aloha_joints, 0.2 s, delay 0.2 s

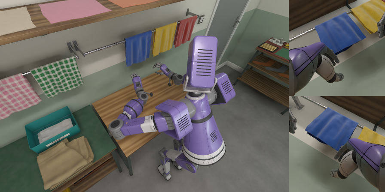R joints 63 54 -57 128 -35 -47 88, 558 -110 272, 85 24 -47, 45 13 88, 34, tips 15 22 124, 21 71 126, 4 72 125, -12 72 122. L joints 79 56 -76 129 -37 -56 97, 557 101 272, 85 -23 -47, -46 12 -88, 34, tips 15 -22 124, 21 -72 125, 4 -71 125, -13 -72 122. Torso joints 436. Base. Camera -181 557 1052, 53 -39 -75, -58 -81 2
[1.384, 0.979, -1.329, 2.251, -0.640, -0.978, 1.691, 0.36, 0.015, -0.022, 0.124, 0.021, -0.072, 0.125, 0.004, -0.071, 0.125, -0.013, -0.072, 0.122, 1.106, 0.947, -0.996, 2.243, -0.603, -0.823, 1.536, 0.36, 0.015, 0.022, 0.124, 0.021, 0.071, 0.126, 0.004, 0.072, 0.125, -0.012, 0.072, 0.122, 0.436, 0.000, 0.000, 0.000]

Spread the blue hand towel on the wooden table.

[1.262, 0.893, -1.318, 2.130, -1.123, -1.052, 1.895, 0.36, 0.015, -0.023, 0.124, 0.021, -0.072, 0.125, 0.004, -0.071, 0.125, -0.013, -0.072, 0.122, 0.960, 0.845, -0.942, 2.128, -1.177, -0.815, 1.838, 0.35, 0.015, 0.022, 0.124, 0.021, 0.071, 0.126, 0.004, 0.071, 0.125, -0.012, 0.071, 0.122, 0.435, 0.000, 0.000, 0.000]
